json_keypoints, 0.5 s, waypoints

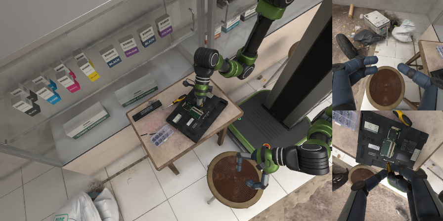R 476 -166 833, 0 -5 -100, -76 -65 4, 0, tips 0 -8 144, 12 14 146, -12 6 146. L 557 202 840, 76 0 -64, 1 -100 1, 38, tips 0 28 129, 12 -27 130, -12 -27 130. Camera 734 207 1608, -10 -48 -87, -84 51 -18
{"right": {"points": [476.0, -160.1, 952.4, 483.5, -159.7, 832.2, 467.9, -172.9, 832.9], "thumb": [0.0, -7.5, 144.2], "index": [11.5, 13.7, 146.1], "middle": [-11.5, 6.2, 145.5]}, "left": {"points": [465.3, 201.7, 917.6, 557.2, 173.1, 840.5, 556.9, 230.7, 840.2], "thumb": [0.0, 28.0, 129.5], "index": [11.5, -26.6, 130.2], "middle": [-11.5, -26.6, 130.2]}}

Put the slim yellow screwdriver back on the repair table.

{"right": {"points": [478.3, -158.9, 956.1, 495.2, -155.3, 836.9, 480.2, -168.5, 836.1], "thumb": [0.0, -2.3, 142.4], "index": [11.5, 4.6, 142.3], "middle": [-11.5, 5.0, 146.0]}, "left": {"points": [485.2, 178.4, 933.7, 567.5, 153.4, 846.3, 565.2, 204.0, 844.3], "thumb": [0.0, 22.8, 127.5], "index": [11.5, -22.6, 129.2], "middle": [-11.5, -22.6, 129.2]}}
